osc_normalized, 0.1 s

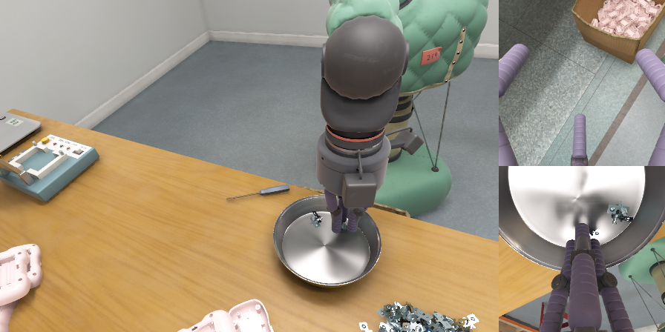R 638 -598 789, 6 -3 -100, -78 -62 -2, 12. L 600 49 855, 6 -79 -62, -98 -17 13, 102. Camera 868 -761 1171, -72 12 -68, 29 95 -14

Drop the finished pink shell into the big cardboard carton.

[-0.011, 0.009, -0.003, 0.003, 0.003, 0.085, 0.77, 0.000, 0.000, 0.000, 0.000, 0.000, 0.000, -1.00]
